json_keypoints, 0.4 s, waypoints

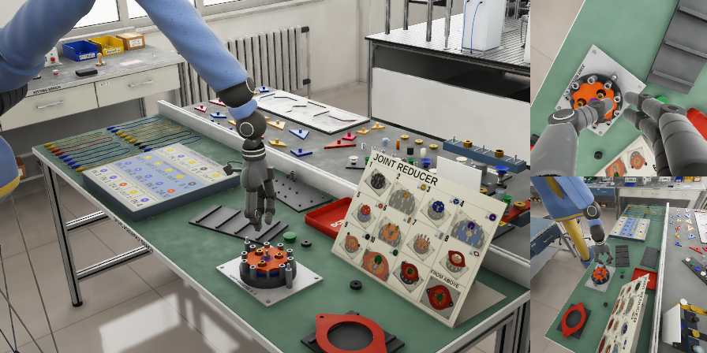R 189 -903 127, -2 -3 -100, 100 -1 -2, 16, tips 0 -20 176, 15 18 178, -15 18 178. Base. Camera -1157 -1422 905, 85 32 -41, 32 -94 -6
{"arm": {"points": [190.9, -898.7, 246.8, 171.2, -902.6, 127.1, 206.8, -903.1, 126.6], "thumb": [0.0, -20.0, 176.4], "index": [15.2, 18.0, 177.8], "middle": [-15.2, 18.1, 177.9]}, "base": [0.0, 0.0, 0.000]}

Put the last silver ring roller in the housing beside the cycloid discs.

{"arm": {"points": [340.1, -879.8, 246.7, 323.4, -889.5, 126.9, 356.9, -877.1, 126.6], "thumb": [0.0, -19.2, 176.3], "index": [15.2, 18.1, 177.8], "middle": [-15.2, 18.0, 177.9]}, "base": [0.1, 0.1, 0.000]}
